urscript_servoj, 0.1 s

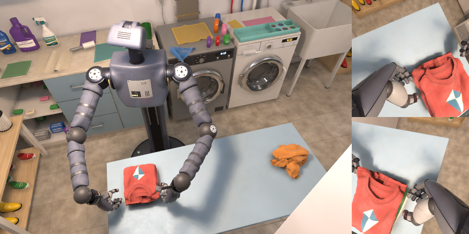R joints 65 18 -61 45 83 -90 29, 582 -117 90, -74 33 -58, 65 15 -75, 33, tips 15 23 124, 21 71 125, 4 71 125, -12 72 122, -27 73 109. L joints 54 24 -50 66 75 -90 50, 556 105 91, -65 -49 -58, -67 0 75, 33, tips 15 -23 125, 21 -71 125, 4 -71 126, -13 -71 122, -27 -74 109. Torso joints 731. Base. Camera 1075 245 1237, -66 -5 -75, 0 100 -6
servoj([1.1330, 0.3156, -1.0681, 0.7893, 1.4504, -1.5764, 0.5005]) # right
rq_move(168) # right
set_thumb([0.015, 0.023, 0.124]) # right
set_index([0.021, 0.071, 0.125]) # right
set_middle([0.004, 0.071, 0.125]) # right
set_ring([-0.012, 0.072, 0.122]) # right
set_little([-0.027, 0.073, 0.109]) # right
servoj([0.9413, 0.4227, -0.8665, 1.1561, 1.3009, -1.5735, 0.8718]) # left
rq_move(167) # left
set_thumb([0.015, -0.023, 0.125]) # left
set_index([0.021, -0.071, 0.125]) # left
set_middle([0.004, -0.071, 0.126]) # left
set_ring([-0.013, -0.071, 0.122]) # left
set_little([-0.027, -0.074, 0.109]) # left
set_torso([0.731])
set_base([0.000, 0.000, 0.0000])

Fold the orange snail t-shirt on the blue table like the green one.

servoj([1.1280, 0.3423, -1.0617, 0.8260, 1.4455, -1.5633, 0.5002]) # right
rq_move(169) # right
servoj([0.9379, 0.4524, -0.8697, 1.1899, 1.3034, -1.5579, 0.8697]) # left
set_middle([0.004, -0.071, 0.125]) # left
set_ring([-0.012, -0.071, 0.122]) # left
set_base([0.000, 0.000, 0.0003])
